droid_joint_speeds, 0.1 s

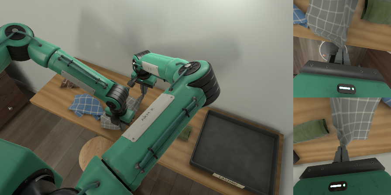R joints 98 26 -127 79 -76 59 55, 674 -189 140, 0 0 -100, 13 99 0, 3. L joints 92 -7 -114 89 93 -66 87, 460 -158 142, -1 0 -100, -14 -99 1, 2. Torso joints 798. Base. Camera 85 -393 927, 57 18 -80, 31 -95 0

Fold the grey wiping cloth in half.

[-0.23, 0.20, 0.17, -0.03, -0.25, 0.02, -0.08, 0.95, -0.17, -0.24, -0.06, -0.32, -0.03, 0.03, -0.04, 0.98, -0.001, 0.000, 0.000, 0.00]
